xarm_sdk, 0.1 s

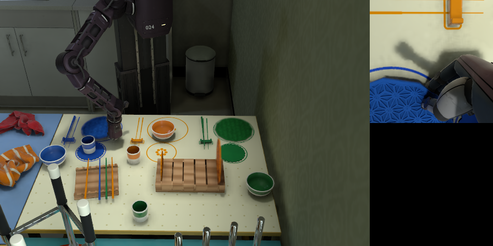R 199 -270 20, -74 -28 -61, 58 21 -79, 0, tips 11 33 103, 19 45 106, 5 45 106, -8 36 47, -18 35 43. Base. Camera 1644 -558 1177, -72 33 -61, 41 91 1
arm.set_servo_cartesian([199.3, -270.4, 20.1, -127.9, 0.4, 110.4])
arm.set_gripper_position(0)
arm.move_thumb(11.1, 33.5, 103.1)
arm.move_index(18.7, 45.3, 105.9)
arm.move_middle(5.0, 44.7, 105.9)
arm.move_ring(-8.4, 35.9, 47.2)
arm.move_little(-18.2, 34.8, 43.0)
base.move(0.0, 0.0, 0.0)

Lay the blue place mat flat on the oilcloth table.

arm.set_servo_cartesian([200.3, -271.0, 19.8, -132.8, 0.0, 110.4])
arm.move_thumb(11.1, 31.5, 103.1)
arm.move_index(19.7, 46.3, 105.9)
arm.move_middle(5.0, 46.6, 105.9)
arm.move_ring(-8.6, 35.3, 46.8)
arm.move_little(-17.7, 34.0, 43.7)
base.move(0.1, 0.0, 0.0)
